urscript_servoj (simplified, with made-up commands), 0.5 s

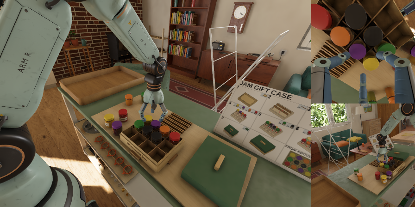R joints 1 22 109 0 42 -106, 449 -10 111, -2 -1 -100, -26 97 0, 72, tips 0 -44 147, 39 22 147, -38 22 146. Torso joints 283. Base. Camera 60 -373 533, 62 56 -55, 68 -73 4
servoj([0.0184, 0.3897, 1.8968, -0.0065, 0.7410, -1.8435])
rq_move(126)
set_thumb([0.000, -0.044, 0.147])
set_index([0.039, 0.022, 0.147])
set_middle([-0.038, 0.022, 0.146])
set_torso([0.283])
set_base([0.000, 0.000, 0.0000])

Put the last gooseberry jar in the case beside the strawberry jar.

servoj([-0.1621, 0.5522, 1.6027, -0.0256, 0.8702, -1.6528])
rq_move(125)
set_index([0.038, 0.022, 0.147])
